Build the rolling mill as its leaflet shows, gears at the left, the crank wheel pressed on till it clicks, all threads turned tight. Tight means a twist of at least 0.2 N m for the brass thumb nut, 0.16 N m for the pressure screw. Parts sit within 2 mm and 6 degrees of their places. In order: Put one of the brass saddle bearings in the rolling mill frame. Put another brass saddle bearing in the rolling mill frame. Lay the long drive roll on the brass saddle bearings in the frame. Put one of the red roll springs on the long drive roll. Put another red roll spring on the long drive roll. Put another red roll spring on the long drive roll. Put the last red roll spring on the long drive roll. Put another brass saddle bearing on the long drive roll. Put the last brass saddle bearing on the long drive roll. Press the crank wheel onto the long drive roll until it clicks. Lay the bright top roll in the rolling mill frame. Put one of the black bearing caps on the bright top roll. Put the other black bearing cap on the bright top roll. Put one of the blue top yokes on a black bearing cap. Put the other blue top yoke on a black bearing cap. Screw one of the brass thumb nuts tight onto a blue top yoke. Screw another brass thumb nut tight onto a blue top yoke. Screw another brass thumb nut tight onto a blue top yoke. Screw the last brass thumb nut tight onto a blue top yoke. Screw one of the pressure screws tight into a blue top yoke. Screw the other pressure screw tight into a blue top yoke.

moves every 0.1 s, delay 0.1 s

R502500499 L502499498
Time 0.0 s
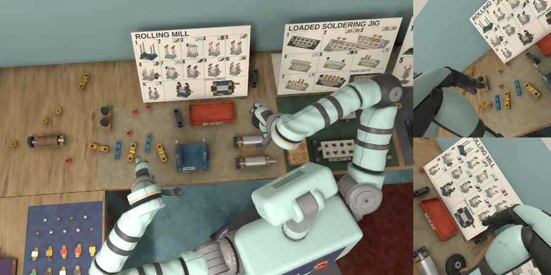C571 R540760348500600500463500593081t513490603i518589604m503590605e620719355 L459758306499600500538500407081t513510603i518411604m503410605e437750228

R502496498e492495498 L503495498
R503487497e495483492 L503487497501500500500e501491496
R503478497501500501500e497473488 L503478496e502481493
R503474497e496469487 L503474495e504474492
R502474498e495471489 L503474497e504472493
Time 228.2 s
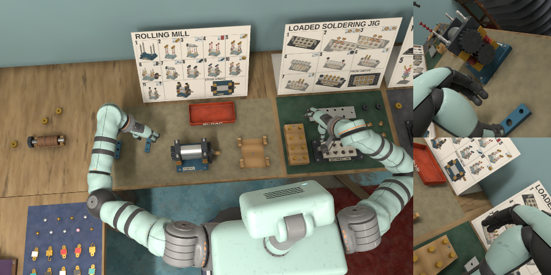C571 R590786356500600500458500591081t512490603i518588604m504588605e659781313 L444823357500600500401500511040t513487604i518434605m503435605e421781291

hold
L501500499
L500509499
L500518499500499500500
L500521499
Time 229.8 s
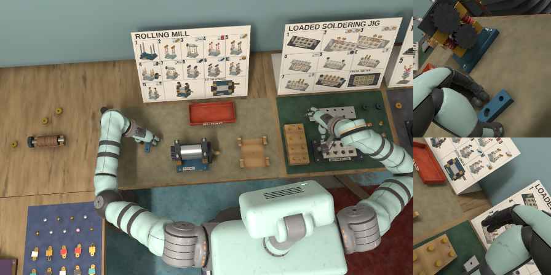C571 R590786356500600500458500591081t512490603i518588604m504588605e660780312 L444836357500600500401500511033t513484604i518438605m503439605e424788291

Lt500496500i500505500m500505500
Lt500496500i500505500m500505500
Lt500496500i500505500m500505500
Lt500496500i500505500m500505500
Lt500495500i500505500m500506500
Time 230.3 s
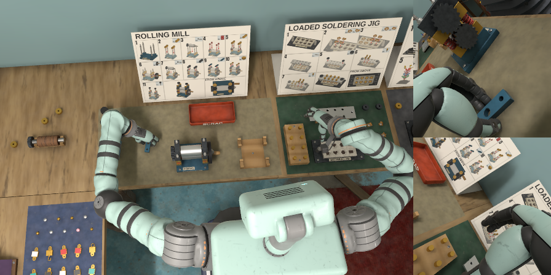C571 R590786356500600500458500591081t512490603i518588604m504588605e660780312 L444836357500600500401500511021t513479604i518446605m503446606e424788291

Lt500495500i500505500m500506500
Lt499500500m500501500
Lt500493498i500504498m500502498
L500499499t501485495i500508496m500504497
Lt502479493i499511496m500506497
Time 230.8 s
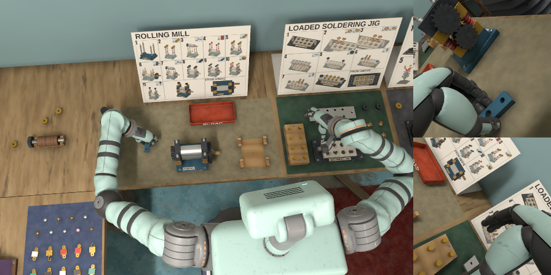C571 R590786356500600500458500591081t512490603i518588604m504588605e660780312 L444836357500600500401500511015t513478605i518450606m503450606e424788291

Li499511496
Lm501507497
Li500512495
hold
hold
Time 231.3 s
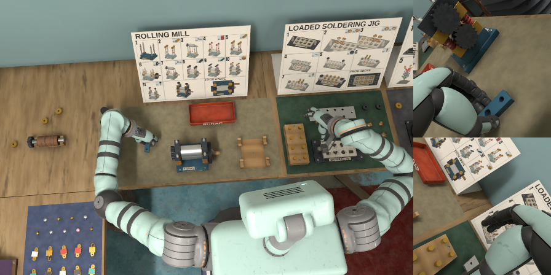C571 R590786356500600500458500591081t512490603i518588604m504588605e660780312 L444836357500600500401500511013t513475604i517450605m504450605e424788291

hold
hold
L500498500
hold
L501498499
hold
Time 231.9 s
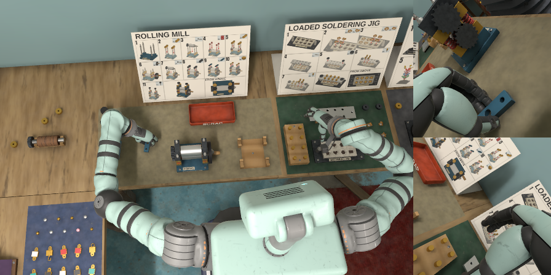C571 R590786356500600500458500591081t512490603i518588604m504588605e660780312 L444836357500600500401501511013t513476604i518451605m504450605e424788291

hold
L501486499
L502475499
L507471497500499501500
L513469496
L518462495500498500500
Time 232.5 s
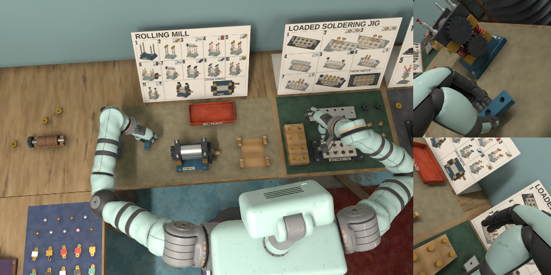C571 R590786356500600500458500591081t512490603i518588604m504588605e660780312 L445828357500600500401500510013t513476604i518451605m504450605e422784290

L522456494500498499500
L524454493500498499500e495484503
L525455493499497499500
L528459493499497499500
L531466492500497499500
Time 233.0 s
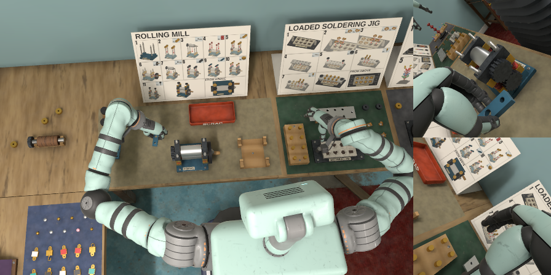C571 R590786356500600500458500591081t512490603i518588604m504588605e660780312 L457806354499600500400499506013t513476604i518451605m504450605e417775289

L535478490500497499500
L538489489500496499500
L544496489500495499500
L549498488499495499500t503481493
L549498487500495499500
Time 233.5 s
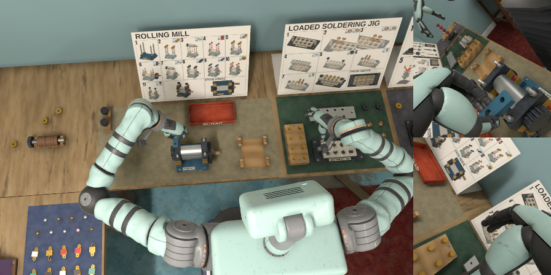C571 R590786356500600500458500591081t512490603i518588604m504588605e660780312 L477796350499600500400499499013t513476604i518451605m504450605e418772292

L546499488500496499500e513512516
L536502490500497499500
L524504493500497499500
L512503496
hold
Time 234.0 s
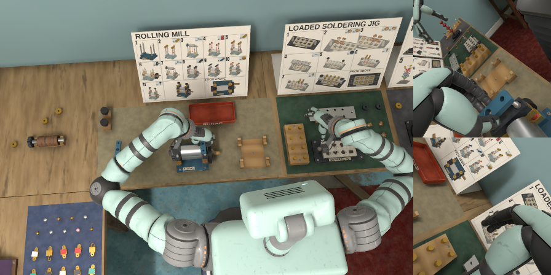C571 R590786356500600500458500591081t512490603i518588604m504588605e660780312 L498798345499600499400499491013t514475604i518450605m504450605e424776300

hold
hold
hold
L499501499500503499500
L499505499501505499500
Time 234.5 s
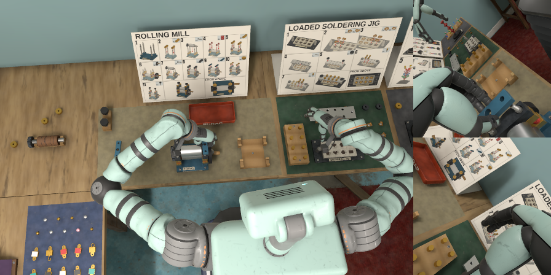C571 R590786356500600500458500591081t512490603i518588604m504588605e660780312 L499798344500600499400500491013t514475604i518450605m504450605e424777300

L499508499501503500500
L500510499
L500511499
L500510499
L500505499
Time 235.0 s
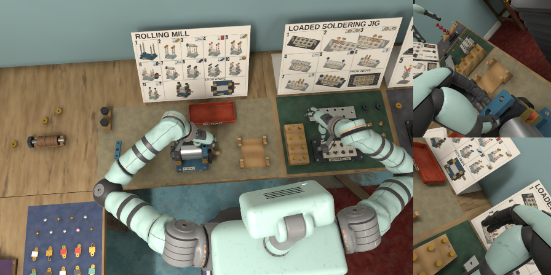C571 R590786356500600500458500591081t512490603i518588604m504588605e660780312 L499804344501600500400501495013t514475604i518450605m504450605e425781298

hold
hold
Lt501486496i499509497m500505498
Lt500495499i500503499m500502499
Lt500501500i500499500m500499500
Lt500501500i500499500
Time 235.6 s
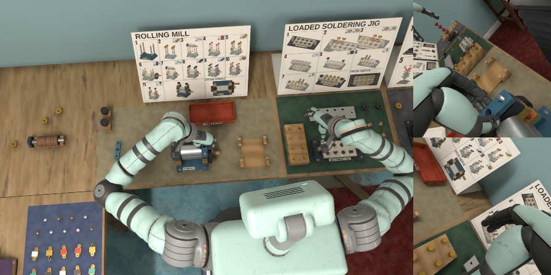C571 R590786356500600500458500591081t512490603i518588604m504588605e660780312 L499805344501600500400501495014t514476604i519450605m504449605e425782298

Lt500501500i500498500m500498500
Lt500502500i500498500m500497500
Lt500505500i500493500m500493500
Lt500508500i500490500m500490500
Lt499505500
Li499495500
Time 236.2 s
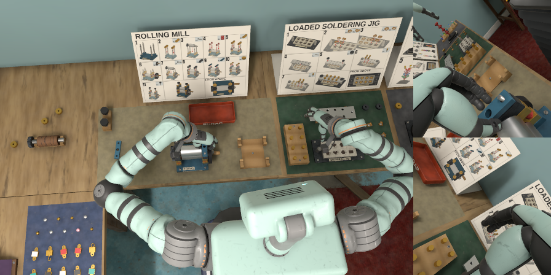C571 R590786356500600500458500591081t512490603i518588604m504588605e660780312 L499805344501600500400501495027t514482605i519442605m504442605e425781298

hold
Lm499499500
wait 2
L499485499
L496474499t500502500i500497500m500498500
L487479500500501500500t500503500m500497500
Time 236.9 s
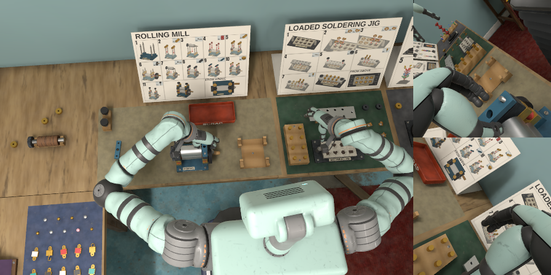C571 R590786356500600500458500591081t512490603i518588604m504588605e660780312 L499803344501600500400501495034t513484604i518438605m503437605e424780299

L476489501
L463495502500501500500e488494483
L453498503500502500500e487494479
L449499504500502500500e487491479
L448500504500502501500e489490481
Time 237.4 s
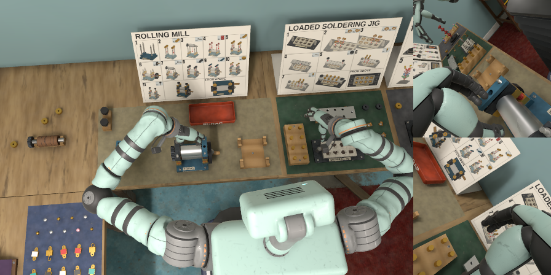C571 R590786356500600500458500591081t512490603i518588604m504588605e660780312 L483797346501600500400501498040t513487604i518435605m503434605e418774292

L450502503500502501500e491492484
L453505503500502501500
L456512503
L457519503500501501500
L456524503500502501500
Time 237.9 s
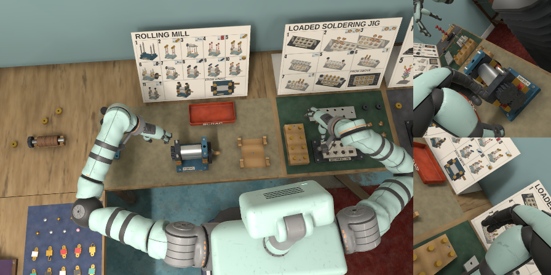C571 R590786356500600500458500591081t512490603i518588604m504588605e660780313 L456800348501600500400501501040t513487604i518435605m503434605e413770282

L455525503500502501500
L455525503
L455526502500502502500
L456525502
L459523503500502501500
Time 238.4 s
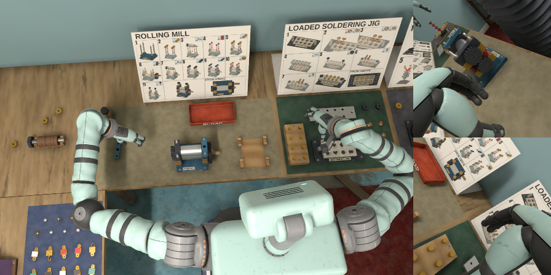C571 R590786356500600500458500591081t512490603i518588604m504588605e660780313 L431814350502600500400502504040t513487604i518435605m503434605e414774282

L468518502
L477512501
L489506500
L497501499
hold
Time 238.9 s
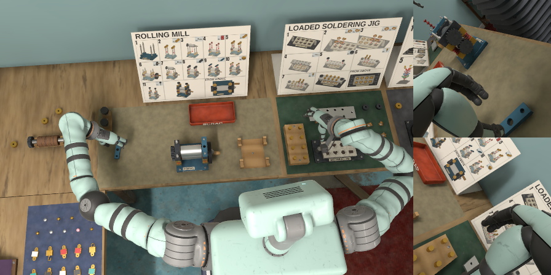C571 R590786356500600500458500591081t512490603i518588604m504588605e660780313 L415823351502600500400502506040t513487604i518435605m503434605e417776288

hold
L501509499500500501500
L501520499501500502500
L501521499
L501518499500499501500
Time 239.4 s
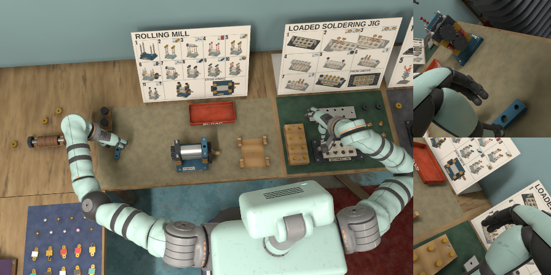C571 R590786356500600500458500591081t512490603i518588604m504588605e660780313 L415828351500600500400500506040t513487604i518435605m503434605e418778288

L501516499
L501513499
L501506499
hold
hold
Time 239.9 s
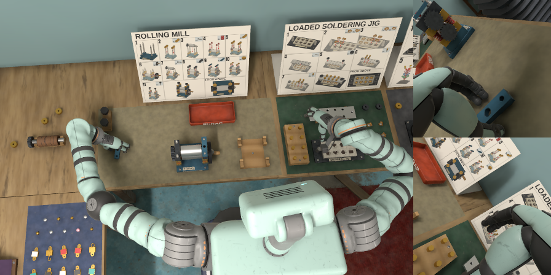C571 R590786356500600500458500591081t512490603i518588604m504588605e660780313 L415836351499600500400499505040t513487604i518435605m503434605e420783289

Lt500494500i500505500m500505500
hold
Li500505500m500505500
Lt500495500i500505500m500505500
Lt500496500i500505500m500505500
Lt500496500i500505500m500505500
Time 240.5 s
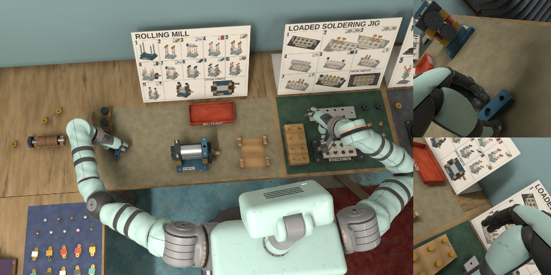C571 R590786356500600500458500591081t512490603i518588604m504588605e660780313 L415836351499600500400499505028t513481605i518441605m503440605e420783289

Lt500496500i500505500m500505500
Lt500496500i500505500m500505500
Lt500496500i500505500m500505500
Lt500495500i500505500m500506500
Lt500499500i500501500m500501500
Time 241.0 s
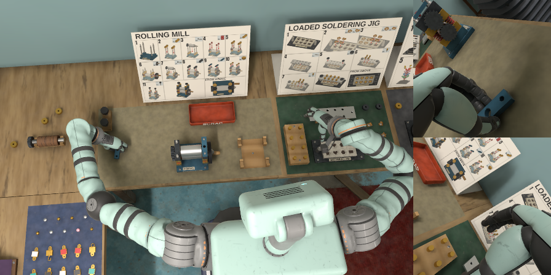C571 R590786356500600500458500591081t512490603i518588604m504588605e660780313 L415836351499600500400499505016t513476605i518447606m503447606e420783289

Lt501491497i500505498m500502498
Lt501484494i500509496m501504497
Lt502480493i499512495m501506497
hold
Li499512496m500507498
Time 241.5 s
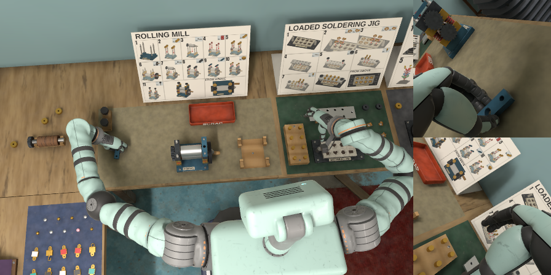C571 R590786356500600500458500591081t512490603i518588604m504588605e660780313 L415836351499600500400499505013t513474604i518449605m504448605e420783289

hold
hold
hold
L503486498
L507474498
L517469496500499500500
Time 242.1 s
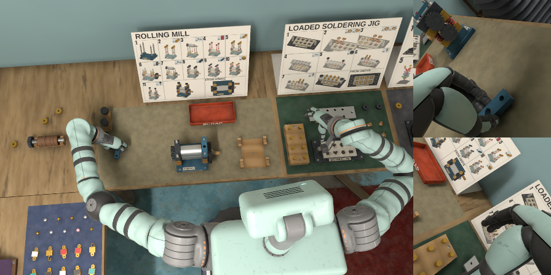C571 R590786356500600500458500591081t512490603i518588604m504588605e660780313 L416834351499600500400499505013t513474604i518449605m503449606e419782288

L528468495
L535467494500498499500
L539466494500497499500e494492489
L543468494
L545471493500498498500
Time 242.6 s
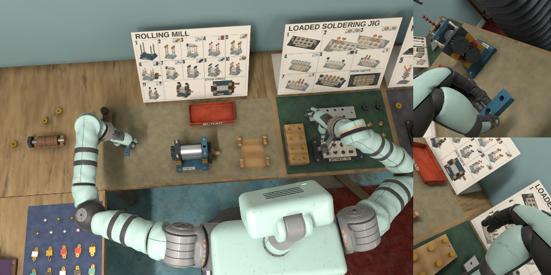C571 R590786356500600500458500591081t512490603i518588604m504588605e660780312 L431817349498600501400498502013t513474604i518449605m503449606e414776280

L545472493500497498500
L545472493499497498500
L545473493499498499500
L545474493500498499500
L543478493500497498500
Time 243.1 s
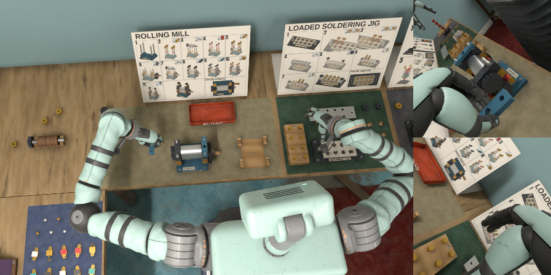C571 R590786356500600500458500591081t512490603i518588604m504588605e660780312 L455803345499600500400499498013t513474604i518449605m503449606e413771279

L539485493
L532494495500498499500
L523501497
L512502498
L504500498501500499500
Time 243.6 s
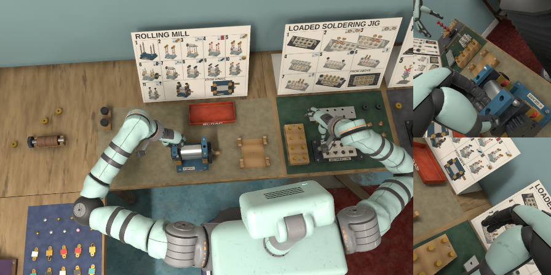C571 R590786356500600500458500591081t512490603i518588604m504588605e660780312 L474798343499600500400499494013t513474604i518449605m503449606e414770284

hold
hold
L500505499499500499500
L500513499
L500515499e503514498
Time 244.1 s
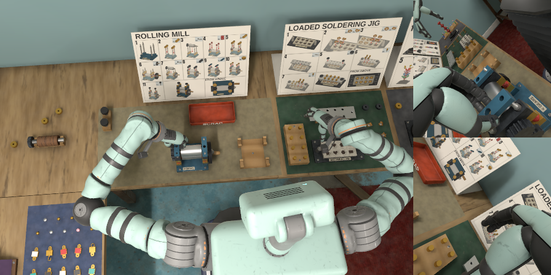C571 R590786356500600500458500591081t512490603i518588604m504588605e660780312 L475799343501600500400501495013t513474604i518449605m503449606e415772284

L500512499e503513499
L500506499
hold
hold
L501499499
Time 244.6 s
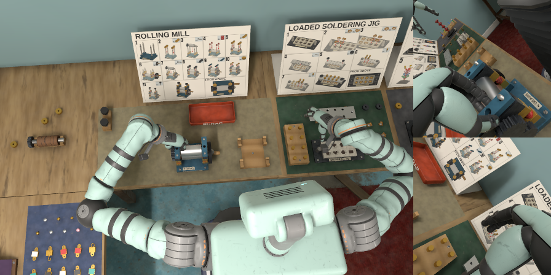C571 R590786356500600500458500591081t512490603i518588604m504588605e660780313 L475805343501600499400501494013t513474604i518449605m503449606e415776283

Lt501486496i500509497m500505498
Lt500495499i500503499m500502499
Lt500501500i500499500m500499500
Lt500501500i500498500m500498500
Lt500501500i500498500m500498500
Lt500502500i500498500m500497500
L500498499t500505500i500494500m500493500
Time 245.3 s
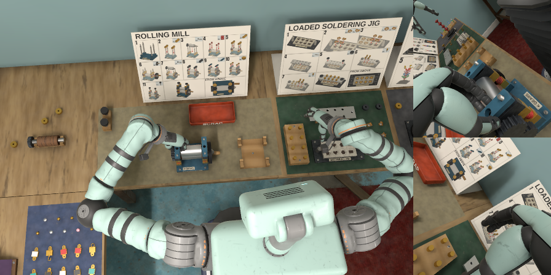C571 R590786356500600500458500591081t512490603i518588604m504588605e660780313 L475805343501600500400501494018t513477605i518447605m503447606e415776283

Lt500509500i500491500m500491500
Lt500506500
hold
hold
hold
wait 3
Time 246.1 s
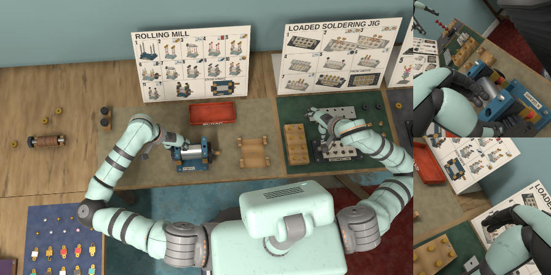C571 R590786356500600500458500591081t512490603i518588604m504588605e660780313 L475805343501600500400501494034t513484605i518437605m503437606e415776283

hold
L500485499
L498473499500499500500
L492474499500496500500
L486480500500492500500
L479483501500487500500
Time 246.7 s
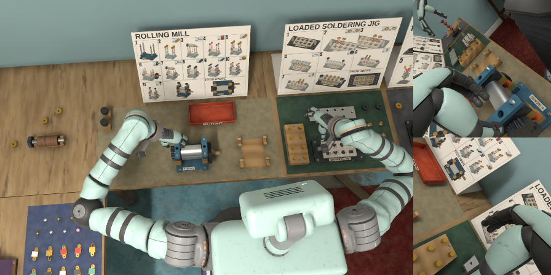C571 R590786356500600500458500591081t512490603i518588604m504588605e660780313 L472796343501600500401501490034t513484605i518437605m503437606e414770283

L473483502500485500500
L472484501500485500500
L474485501500485501500
L479487501500488501500
L486490501500492500500
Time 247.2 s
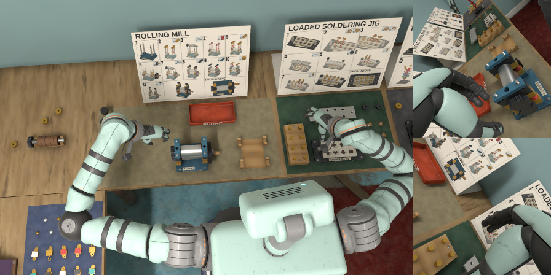C571 R590786356500600500458500591081t512490603i518588604m504588605e660780313 L458788344500600500407500463034t513484605i518437605m503437606e410761273

L493495500500496500500
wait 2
L501498499
hold
Ri499500500m500495500
Ri497501500m500478496
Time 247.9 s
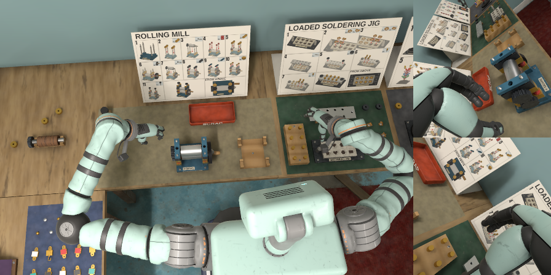C571 R590786356500600500458500591081t512490603i518588604m504588605e660780313 L455786344501600500409501458034t513484605i518437605m503437606e409758270

Rt500499500i496501500m500457480
Ri496500500m501456462
Rm502472466
Ri499500500
hold
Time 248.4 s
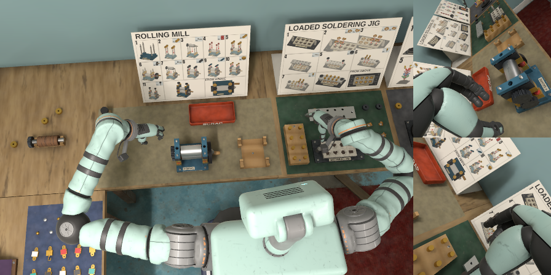C571 R590786356500600500458500591062t512489603i513589604m505539573e660780313 L455786344501600500409501458034t513484605i518437605m503437606e409758270

Rm500499494
R502500500500501500500t500503501i499497501
R514504504500504500500t500508501i499492500
R529509510500508500500t501510498i500488495e507513480
R540513514500511500500t500511493i500488490e506518475
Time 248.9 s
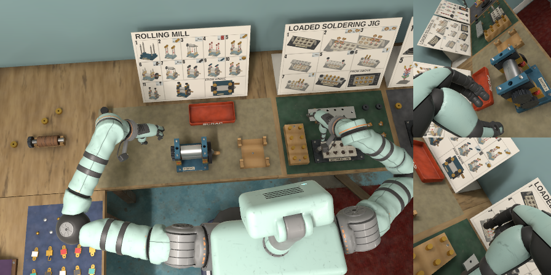C571 R592787357500600499460501592056t513492604i512585605m505537562e661781311 L455786345501600500409501458034t513484605i518437605m503437606e409758270

R545516516501513500500t500512488i500489487e505518473
R547517517501514499500t500510488i500491491e503518475 Le501504501
R548517517500514499500i500497495e500517480
R547517517500514499500t500504496i501497499e498516484
R547516518501514499500t500504499e497514487
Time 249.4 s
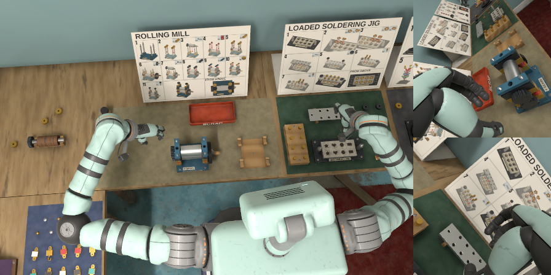C571 R616796366499600499483501599030t513509592i513567592m505537562e663791297 L455786344501600500409501458034t513484605i518437605m503437606e409759271

R548516518501514499500i501494500e496512490
R548517517500514499500t500501500i500499500e495510494
R547516517500514498500t500501500e495508497
R546516517501514499500e495507501
R547516517501514499500e495505503
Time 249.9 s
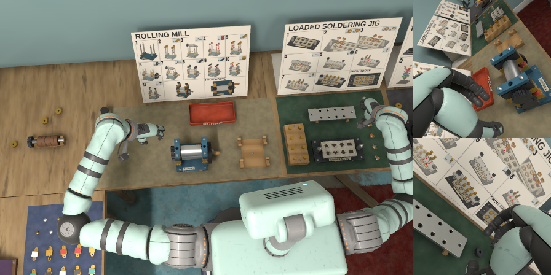C571 R642806376499600499509501600025t513513591i514565591m505537562e661797292 L455786344501600500409501458034t513484605i518437605m503437606e409759271

R547516518501514499500
R547516518501514499500
R547517517501514498500
R546516517501514498500
R546516517501514499500
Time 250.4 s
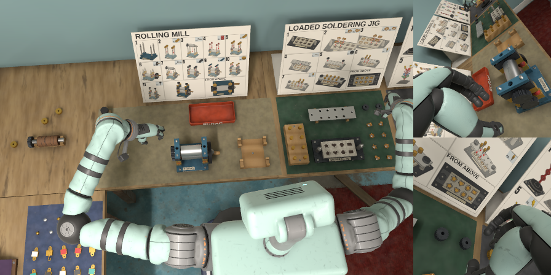C571 R668816387499600499534501594025t513513591i513565591m505537562e659797296 L456786344501600500409501458034t513484605i518437605m503437606e409759271

R545516517501514499500
R542515516501513499500
R533512512501510498500
R523507508501507498500
R512502504
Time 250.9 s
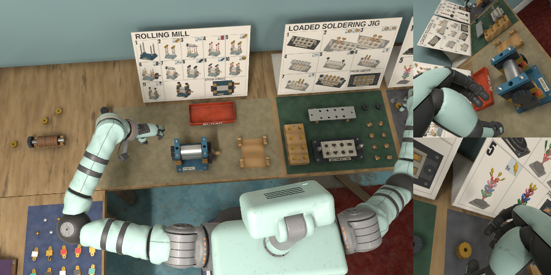C571 R691825396499600499555501583025t513513591i513565591m505537562e657792306 L456786345501600500409500458034t513484605i518437605m503437606e409759271

R503499501
R500498500500501499500
hold
hold
R499498499
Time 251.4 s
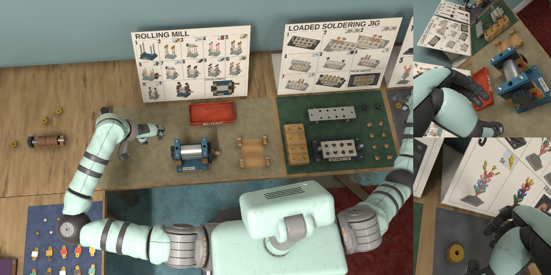C571 R694826397500600499558501581025t513513591i513565591m505537562e657790309 L456786344501600500409500458034t513484605i518437605m503437606e409759271

hold
R499504499
R497514499501500500500
R496520500
R498519500
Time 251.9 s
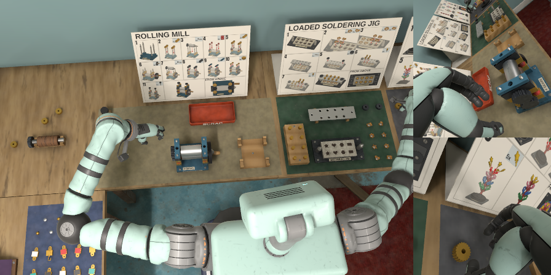C571 R693831397500600500558500581025t513513591i513565591m505537562e656791308 L456786344501600500409500458034t513484605i518437605m503437606e409759271

R499517499
R499515499
R499510498
R500503499
R500499499
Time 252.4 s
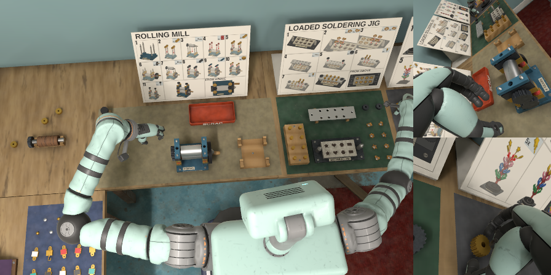C571 R693839397500600500558500581025t513513591i513565591m505537562e654794309 L456786345501600500409500458034t513484605i518437605m503437606e409759271

hold
Rt501504500i501495500
hold
Ri501495500
Ri500495500
Rt500502500i500495500
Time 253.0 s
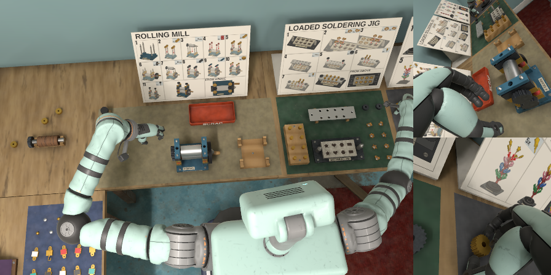C571 R693839397500600500558500581019t514517591i514560591m505537562e654794309 L456786344501600500409500458034t513484605i518437605m503437606e409759271

Ri500495500
Rt500503500i500495500
Rt501504500i501495500
Rt501504500i501497500
Rt500501499i500498499
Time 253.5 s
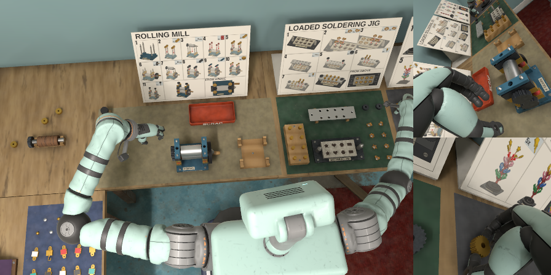C571 R693839397500600500558500581013t514520591i515554592m505537562e654794309 L456786344501600500409500458034t513484605i518437605m503437606e409759271

Rt500504498i501495497m500500498
Rt500508496i501491495m500500497
hold
Rt501509497i502490496m500500497
hold
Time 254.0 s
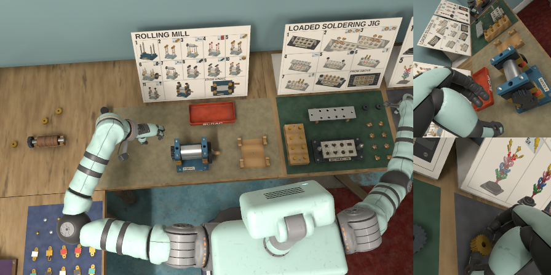C571 R693839397500600500558500581010t514522590i515554591m505537559e654794309 L456786345501600500409500458034t513484605i518437605m503437606e409759271

Rm500500497
hold
hold
Rm500500498
R499498499
hold
